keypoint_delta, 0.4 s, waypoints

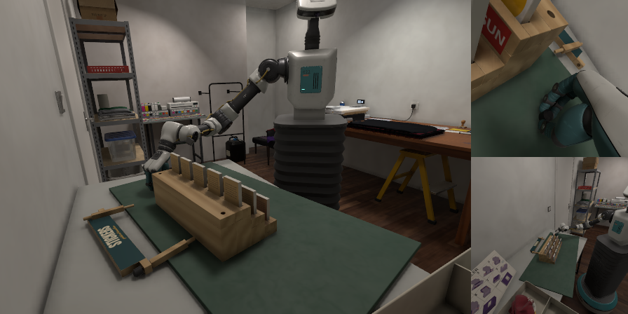R -294 360 838, -2 100 -3, -51 -4 -86, 8, tips 15 36 124, 24 59 125, 6 58 125, -10 43 56, -22 42 51. Base. Camera 387, -1 29 96, 100 4 0

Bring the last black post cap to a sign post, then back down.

R502494499507501521483500481t500487500i500513500m500513500r500498502l501498502 B500500500
